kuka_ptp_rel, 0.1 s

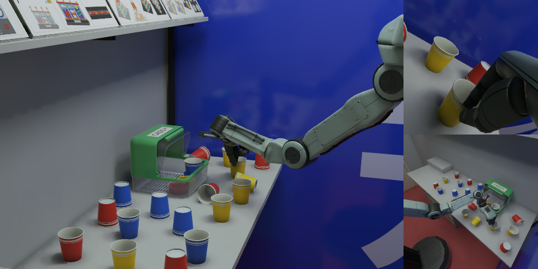R joints 11 42 59 -51 -87 75, 733 -307 82, 2 -26 -96, 0 -96 26, 0, tips 20 45 149, 22 63 151, 8 53 89, -13 48 79. Torso joints 652. Base. Camera -158 1530 742, 48 -84 -26, -87 -50 1

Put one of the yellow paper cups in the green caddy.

PTP_REL {A1 -0.07, A2 -0.14, A3 1.69, A4 0.22, A5 -0.47, A6 -1.61}
SET_thumb({thumb_x 0.0, thumb_y 1.6, thumb_z -1.2})
SET_index({index_x 0.4, index_y -2.7, index_z -0.8})
